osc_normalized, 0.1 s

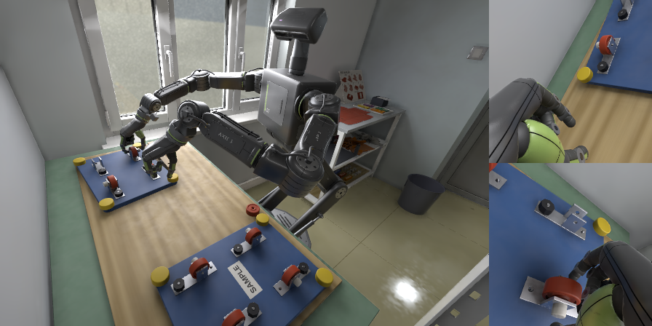R 659 -220 62, 0 0 -100, 98 20 0, 35, tips 15 12 124, 15 81 125, 6 43 72, -10 40 62, -21 40 56. L 565 182 176, 0 0 -100, -94 34 0, 14, tips 15 -27 125, 15 -68 125, 6 -43 74, -9 -40 66, -21 -39 59. Base. Camera 577 765 565, -37 -77 -52, -92 39 8

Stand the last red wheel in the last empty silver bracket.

[0.000, 0.000, 0.000, 0.000, 0.000, 0.000, 0.27, 0.000, 0.000, 0.000, 0.000, 0.000, 0.000, 0.000, 0.000, 0.000, 0.000, 0.000, 0.007, 0.001, -0.001, 0.007, 0.000, 0.000, 0.000, 0.000, 0.000, 0.000, 0.71, 0.000, 0.000, 0.000, 0.000, 0.000, 0.000, 0.000, 0.000, 0.000, 0.000, 0.000, 0.000, 0.000, 0.000, 0.000, 0.000, 0.000, 0.000]
